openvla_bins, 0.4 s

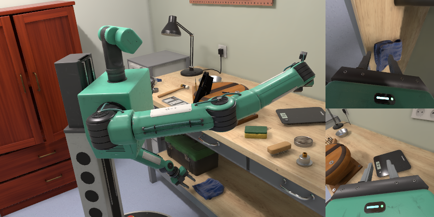R 562 -100 1422, 26 12 96, 97 -1 -26, 40. L 172 465 2084, 73 56 39, 65 -75 -13, 50. Camera 1536, -11 -92 -38

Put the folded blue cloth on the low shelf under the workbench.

128 128 128 128 128 128 93 127 129 127 128 128 126 115
